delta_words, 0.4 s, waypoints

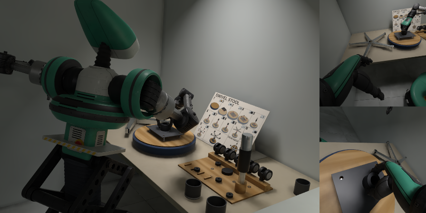R 64 653 1773, -1 100 -1, -91 0 41, 40, tips 15 19 124, 25 74 126, 8 74 125, -10 43 56, -22 42 51. L -550 532 1847, 34 88 -35, -71 -1 -70, 96, tips 15 12 123, 21 -106 124, 4 -106 125, -12 -107 122, -28 -104 102. Base. Camera 761, 2 29 96, 100 -5 0

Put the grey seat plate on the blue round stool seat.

R down 1 away 1 tipaway 0 close 15t508550477i496473492m498473488r500500500l500500500 L near 1 B500500500
